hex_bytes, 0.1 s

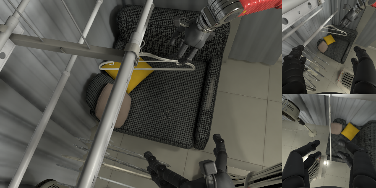R 29 674 485, -54 84 5, 9 0 100, 45, tips 18 -31 147, 18 30 147, -18 31 147, -18 -30 147. L 20 495 92, -27 61 75, 96 12 24, 126, tips 18 74 147, 18 -74 147, -18 -74 147, -18 74 147. Camera 2065, -13 89 43, 99 14 0

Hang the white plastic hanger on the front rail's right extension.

7527D675B80780D806A32800800800800800800800800800800800800800800800800800800000800800800800800800800800800800800800
